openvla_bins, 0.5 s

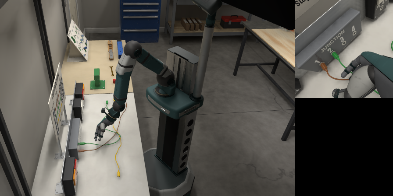R -296 246 1602, -24 91 -35, -58 16 80, 19, tips 15 23 124, 15 71 125, 7 43 74. Base. Camera 1256, 4 -81 -59

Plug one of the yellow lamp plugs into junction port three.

158 156 107 151 59 115 52 128 128 128 128 128 128 128 128 128 128 128 128
